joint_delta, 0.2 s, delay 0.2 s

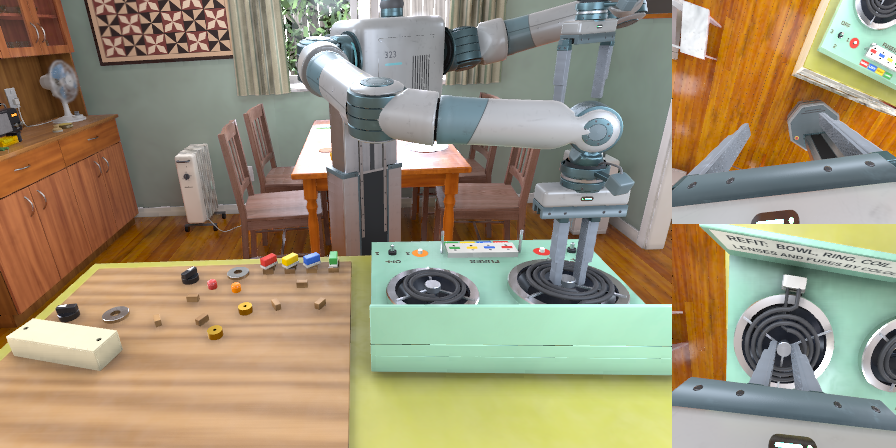R joints 82 16 -87 63 -98 86 79, 747 -104 92, 2 0 -100, -53 -85 -1, 28. L joints 109 55 -86 126 -70 99 -107, 457 264 330, 0 0 -100, 0 -100 0, 128. Torso joints 778. Base. Camera 1165 -752 507, -82 40 -40, 46 89 -5

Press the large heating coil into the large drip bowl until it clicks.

R487494495484496490491472 L499498499494500501497500 T499 B500500500
